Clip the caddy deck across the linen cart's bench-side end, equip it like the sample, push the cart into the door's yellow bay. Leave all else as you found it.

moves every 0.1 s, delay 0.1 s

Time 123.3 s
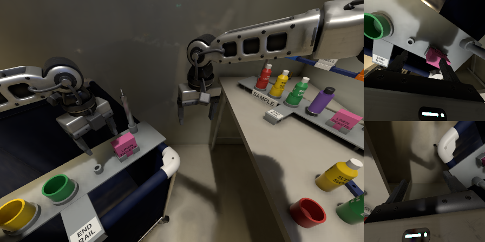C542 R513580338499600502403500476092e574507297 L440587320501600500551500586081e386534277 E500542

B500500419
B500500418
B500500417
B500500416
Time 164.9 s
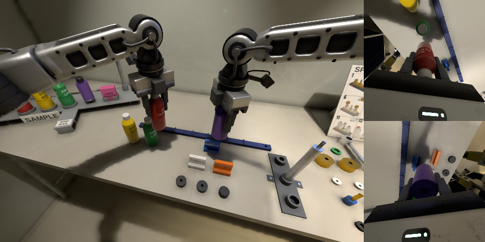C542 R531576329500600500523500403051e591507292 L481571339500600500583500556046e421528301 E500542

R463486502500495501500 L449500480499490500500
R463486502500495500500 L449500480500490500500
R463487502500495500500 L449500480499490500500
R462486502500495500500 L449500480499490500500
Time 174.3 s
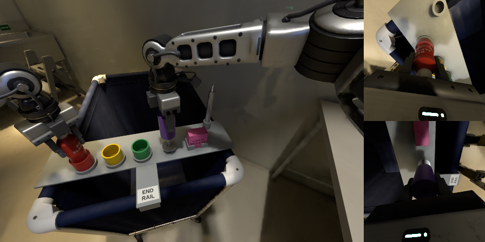C542 R489581332500600500539500408051e554513302 L419589315500600499552500585046e376536258 E500542

R501527500 L500510500
R501520500 L500507500500500500500
R500512500 L500505500
R500505500 L501503500
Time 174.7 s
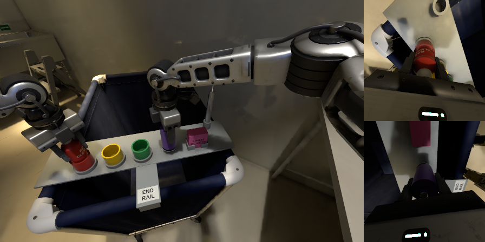C542 R489593332500600500539500408051e553519304 L419594315500600500553500585046e376537257 E500542

hold
L500500499
hold
R500501500500500500521 L500501500500500500522
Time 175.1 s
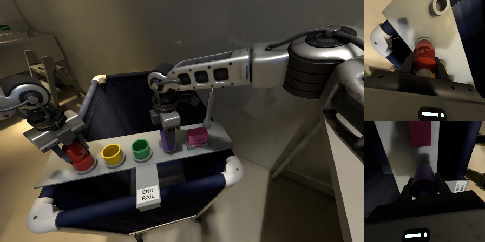C542 R489594332500600500539500408051e553520304 L419594315500600500553500585046e376537258 E500542

hold
hold
hold
R500499500 L500498500
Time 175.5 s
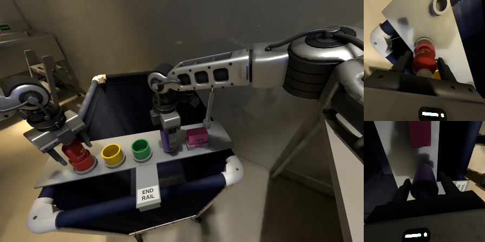C543 R489595332500600500539500408072e553520304 L419595315500600500553500585068e376537257 E500542

R500494500 L500493500
R500487500 L500486500
R500476500 L500474500
R500467500e501480496 L500463500
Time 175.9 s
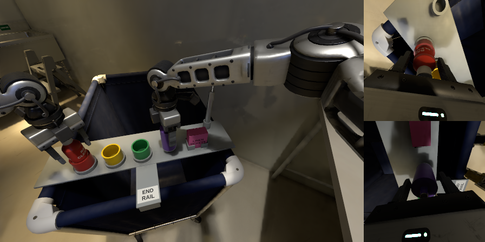C542 R489592332500600500539500408072e553519303 L419591315500600500553500585068e376536257 E500542

R500462500 L500459499
R500463500 L500460499
R500473500 L500470500
R500484500 L501482501
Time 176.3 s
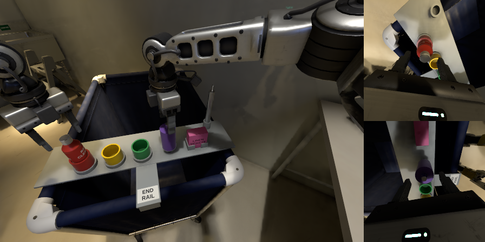C542 R489578332500600500539500408072e554510302 L419577315500600500553500585068e376533259 E500542

R500493500 L500492501
L500498500
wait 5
L500501500
hold
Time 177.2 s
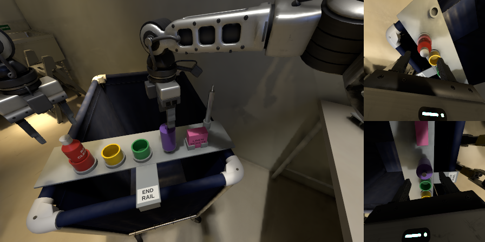C542 R489572332500600500539500408072e554508301 L419569315500600500553500585068e377532260 E500542

hold
hold
B500500499
B500500496
B500500492
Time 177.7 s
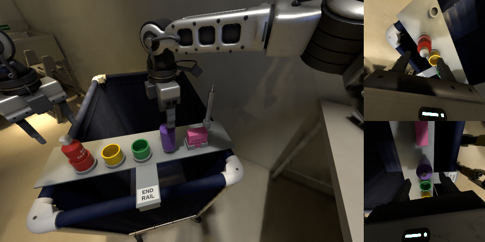C542 R489572332500600500539500408072e554508301 L419570315500600500553500585068e377532259 E500542

B500500487
B500500483
B500500479
L501500500 B500500475
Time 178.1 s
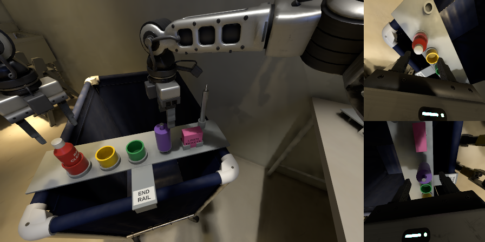C542 R489572332500600500539500408072e553508301 L419570315500600500553500585068e376532259 E500542

R501500500 B500500471
B500500467
B500500463
B500500459
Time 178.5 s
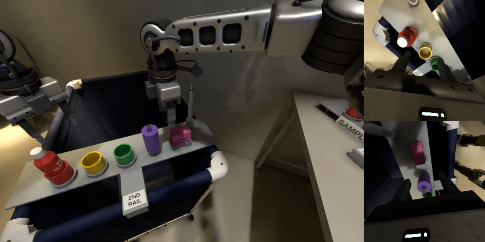C542 R489572332500600500539500408072e553508302 L419570315500600500553500585068e376532258 E500542

L501500501 B500500455
B500500451
B500500448
B500500445
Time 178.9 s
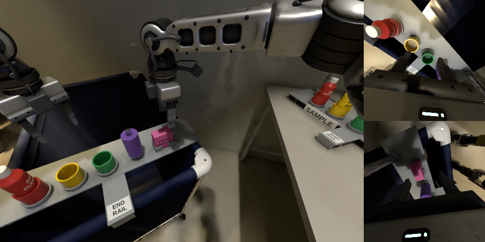C542 R489572332500600500539500408072e552508302 L420570315500600500553500585068e376532257 E500542

B500500442
R501500500 B500500438
B500500435
B500500433
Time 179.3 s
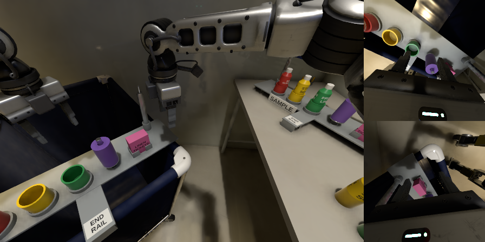C542 R490572332500600500539500408072e552508302 L420570316500600500553500585068e376532257 E500542

B500500430
B500500428
B500500426
B500500423
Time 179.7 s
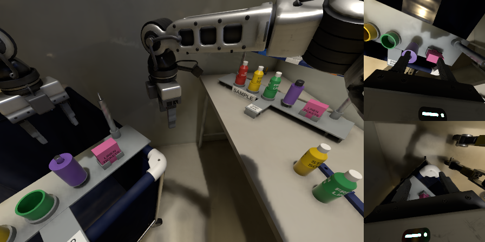C542 R490572332500600500539500408072e552508302 L420570315500600500553500585068e376532256 E500542

B500500421
B500500420
B500500419
B500500417
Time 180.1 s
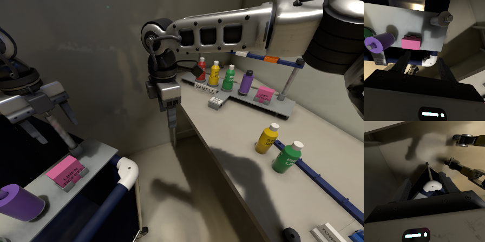C543 R490572332500600500539500408072e552508303 L420570315500600500553500585068e376532256 E500542

B500500416
B500500415
B500500415
B500500414
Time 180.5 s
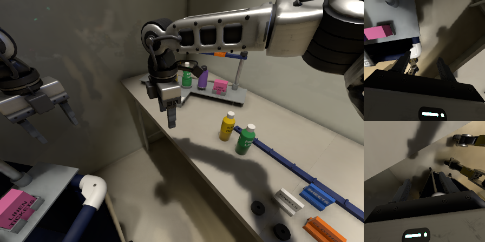C543 R490572332500600500539500408072e552508303 L420570315500600500553500585068e376532256 E500542

B500500414
B500500414
B500500414
B500500415
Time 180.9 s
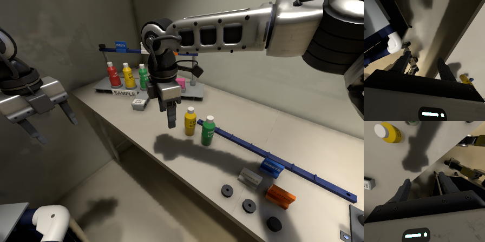C543 R490572332500600500539500408072e552508303 L420570315500600500553500585068e375532256 E500542

B500500416
B500500416
B500500417
B500500419
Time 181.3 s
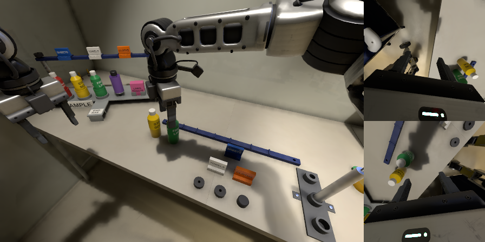C542 R490572332500600500539500408072e552508303 L420570315500600500553500585068e376532256 E500542

B500500420
B500500421
B500500424
B500500426
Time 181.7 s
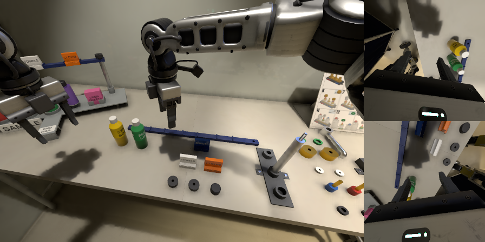C543 R490572332500600500539500408072e552508303 L420570315500600500553500585068e376532256 E500542

B500500428
B500500430
B500500433
B500500436
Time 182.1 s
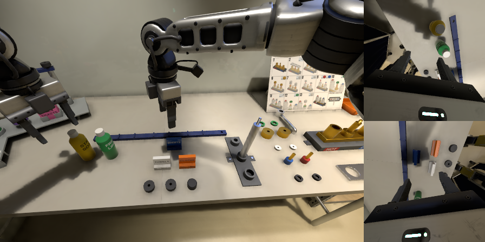C543 R490572332500600500539500408072e552508302 L420570315500600500553500585068e376532257 E500542

B500500439
B500500442
B500500445
B500500449
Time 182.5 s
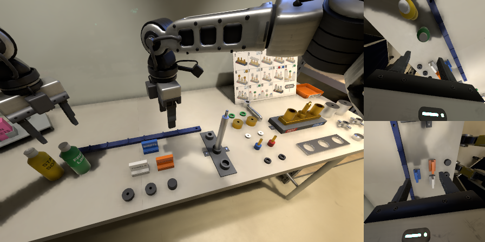C542 R490572332500600500539500408072e553508302 L420570315500600500553500585068e376532257 E500542

B500500452
R499500500 B500500456
B500500460
B500500464
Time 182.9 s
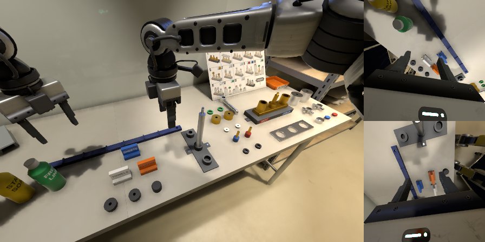C542 R489572332500600500539500408072e553508302 L420570315500600500553500585068e376532258 E500542

B500500467
B500500471
L499500500 B500500475
B500500480
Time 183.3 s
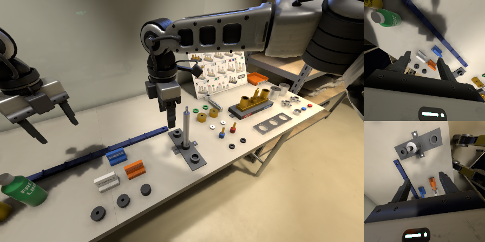C542 R489572332500600500539500408072e553508302 L420570315500600500553500585068e376532259 E500542

B500500484
R499500500 L499500499 B500500488
B500500492
hold
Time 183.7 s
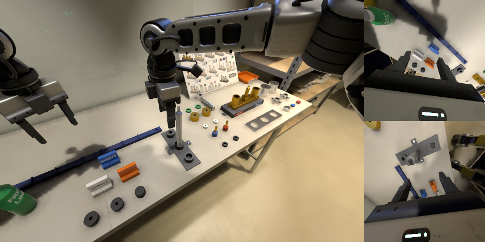C542 R489572332500600500539500408072e554508301 L419570315500600500553500585068e376532259 E500542

hold
hold
R500494500 L505499502500498500496
R500487500 L513498504500496500500
R501476500 L523497508500492500496
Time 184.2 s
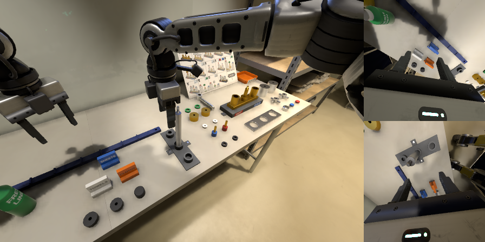C542 R489571332500600500539500408072e554508301 L420570316500600500552500586064e377532260 E500542

R504468500 L531496511500489500500
R516473499 L538495513500487500496
R531484499 L543495514500485500500
R542497498 L546495515500484500496e527496536
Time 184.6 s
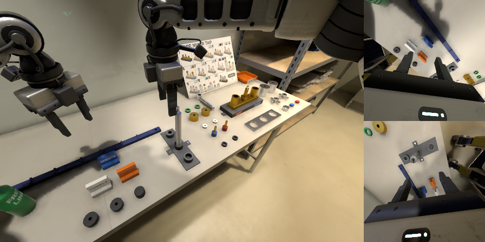C542 R492560332500600500539500408072e557503299 L433568320500600500538500592056e383532271 E500542

R547506497 L546495515500484500500e528487531
R549511497 L545495515500484500496e531486530
R550511497 L545494516501484500500e533490528
R550510497 L546494516501485500496
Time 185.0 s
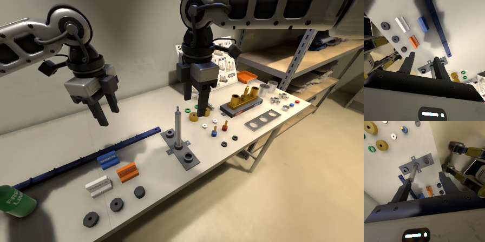C542 R512561331499600500539501408072e576503296 L453566327500600499515501599048e396528286 E500542

R550510497 L546494515500485500500
R550511496e538506481 L546495515500484499500e539488522
R549511497 L545495516501484499500e540483517
R549510497 L544494515501484500500e541486514
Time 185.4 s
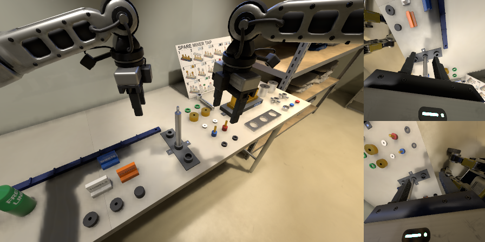C542 R534565329499600500539500408072e594506289 L473563333500600499491501600044e413523297 E500542

R549510497 L543495514500485500500
R545510497 L539497513500487500500
R539509497 L532499511501489500500
R527506498 L519503507501493499500
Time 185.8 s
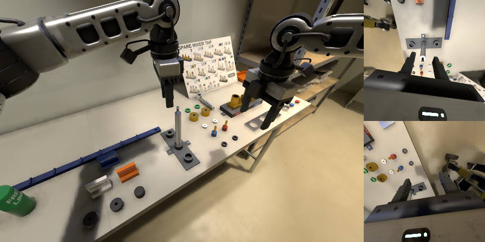C542 R555570328499600500539501408072e608510279 L492561340500600499468501595044e432519302 E500542

R516503499 L508506503
R507501500 L502506501
L500502500500500500500
L500500500
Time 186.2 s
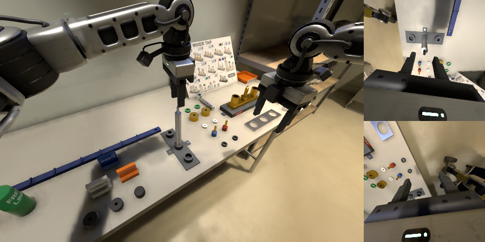C542 R564572327500600500539500408072e613513275 L498563342500600500462500593044e438520303 E500542

hold
hold
L499507500
L499515500
L500527500
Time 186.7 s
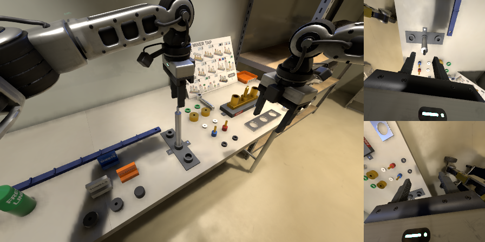C542 R564572328500600500539500408072e613513275 L498564342500600500462500593044e437520303 E500542

L500536500
L500538500
L500534500
L500525500
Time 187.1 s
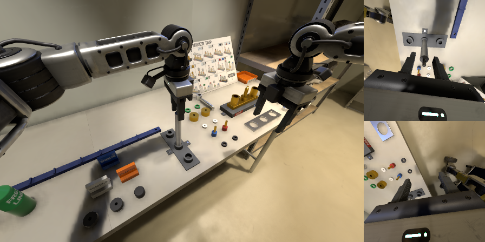C542 R564572328500600500539500408072e613513275 L497578342500600500462500593044e436527304 E500542

L500516500
L500507500
L500502500
hold
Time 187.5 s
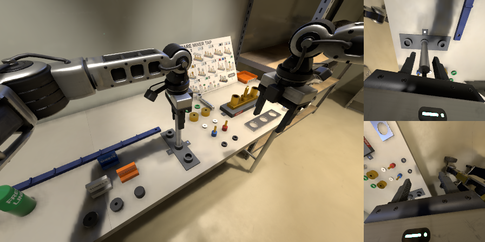C542 R564572328500600500539500408072e613513275 L497586342500600500462500593044e436531304 E500542

hold
L500500500500500500460
L500500500500500500460
L500500500500500500468
hold
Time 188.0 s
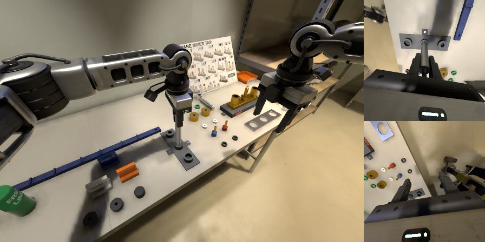C542 R564572328500600500539500408072e613513275 L497586342500600500462500593021e436531304 E500542

R497501499500500500480 L500496500
R492503497500499500500 L500490500
R484507495500498500500 L498480500
R475511492500498500500 L495469499
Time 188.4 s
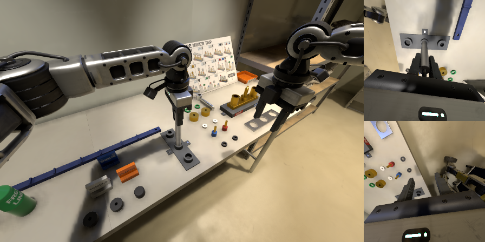C543 R561573327500600500540500408052e613513275 L497583342500600500462500593021e436530304 E500542

R466514489500497500500e486498515 L483468498
R461515487500496500500e481496518 L465477495
R457516486500496500500e478497520 L452486493
R456517485500496500500 L447491492
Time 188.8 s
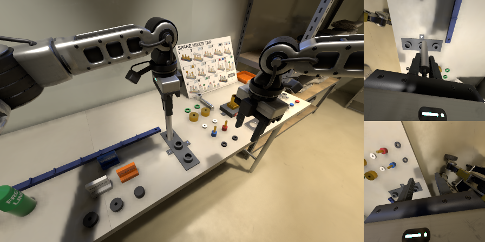C542 R546579322500600500545500411052e607512282 L486572340500600500462500593021e428525302 E500542

R457518485500495500500 L448493492
R457518486500495501500 L448494492
R457517486500496501500 L447494492500500501500
R457517486500496500500 L446493492
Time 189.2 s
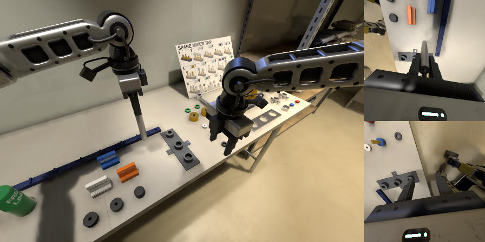C542 R527587315500600500551500414052e594513291 L463569337500600500462500593021e408525295 E500542

R456517486500496500500 L446493492
R456518486500496500500e458506517 L447494492
R457518486500495501500e457508514 L447494493
R458517486500495501500e458511511 L447493492
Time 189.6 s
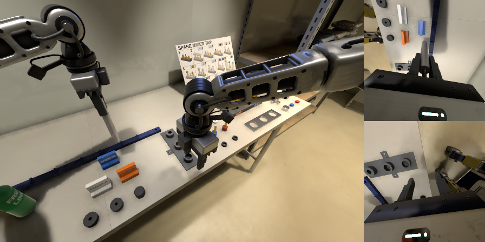C543 R507595309501600500556500417052e577516300 L440566333500600500462500593021e393525283 E500542

R457517486500496501500e457511508 L447493492
R457517486500496500500e455512505 L447493492
R457517486500496500500e456515503 L448495493e483499472
R457517486500496501500 L449498493
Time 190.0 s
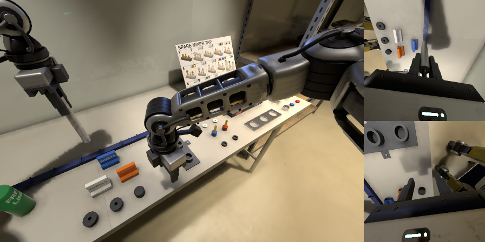C543 R488602303501600500562499421052e558520304 L416563330500600500462500593021e382525270 E500542

R460516487501496501500 L460508494
R464515488501496500500 L477523496
R472511490500497500500 L490528499
R481507494500498501500 L497522500
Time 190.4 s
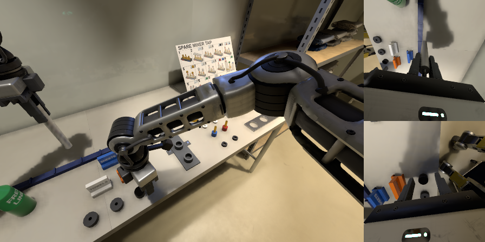C542 R471609297501600500566500425052e540528303 L401570328500600500462500593021e378527261 E500542

R490504497 L500512500
L501504500
R499500499 L501500500
R500500500
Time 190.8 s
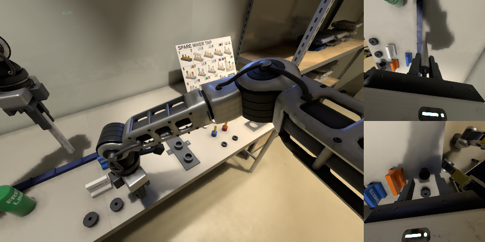C542 R467611296500600500567500426052e535530301 L401575328500600500462500593021e377529260 E500542

hold
hold
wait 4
R500504500 L500499500
R500509500500500499500
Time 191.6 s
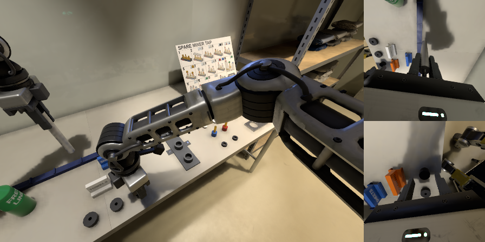C542 R467611296499600500567500426052e535530301 L401575328500600500462500593021e377529260 E500542

R500515500
R501517500
R501515499
R500511499
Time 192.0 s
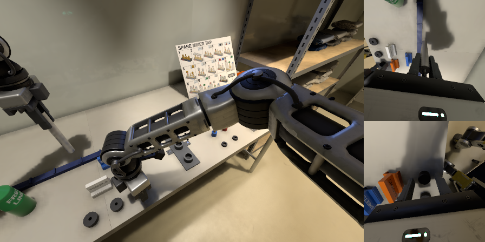C542 R467618296501600500567500426052e533534301 L401574328500600500462500593021e377529260 E500542

R500506500
hold
hold
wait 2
R500500500500499500460
